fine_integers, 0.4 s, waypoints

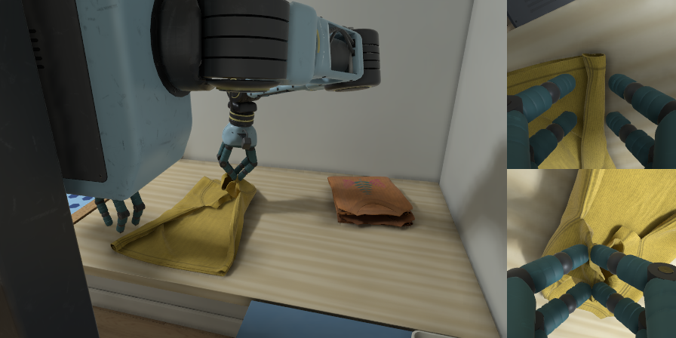R 497 -71 100, 0 15 -99, -48 87 13, 0, tips 19 -9 128, 19 6 127, -19 7 128, -19 -8 128. L 261 109 70, 1 0 -100, 39 92 1, 26, tips 19 21 131, 19 -21 131, -19 -21 131, -19 21 131. Base. Camera -325 -361 465, 89 26 -38, 27 -96 -2
49706,-7068,9985,-7738,29967,2195,0,1865,-876,12837,1857,603,12746,-1857,737,12840,-1857,-779,12827,26133,10943,6961,6203,30679,70,2573,1883,2123,13137,1857,-2070,13119,-1857,-2064,13115,-1857,2102,13125,0,0,0

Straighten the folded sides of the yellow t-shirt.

50002,-1110,6194,-8341,30245,113,0,1877,1517,11339,1857,-2674,10246,-1857,-2751,10138,-1857,2620,10225,26142,10968,6955,6204,30679,60,2577,1883,2129,13134,1857,-2079,13114,-1857,-2094,13121,-1857,2151,13139,-14,-2,1
